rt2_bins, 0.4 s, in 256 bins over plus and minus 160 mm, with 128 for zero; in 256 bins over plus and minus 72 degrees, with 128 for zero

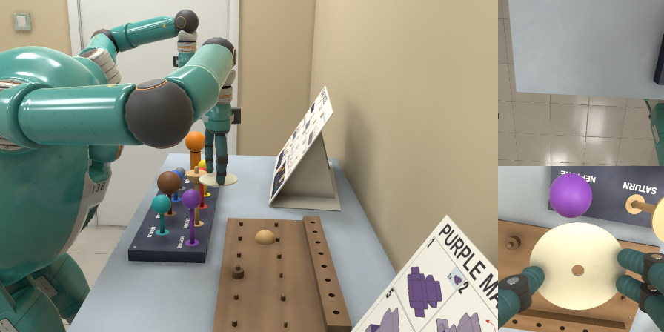R 418 -101 175, 1 -1 -100, -22 98 -1, 56, tips 0 -38 146, 12 36 147, -12 35 147. L 283 460 216, 0 0 -100, 0 -100 0, 126, tips 0 75 145, 12 -74 147, -12 -74 147. Base. Camera 482 -1042 508, 0 95 -32, 100 1 3

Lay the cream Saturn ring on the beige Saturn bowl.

0 106 183 136 127 128 123 171 128 128 128 128 128 128 128 128 128 128 128 128 128 128 128 0 128 128 128 128 128 128 128 128 128 128 128 128
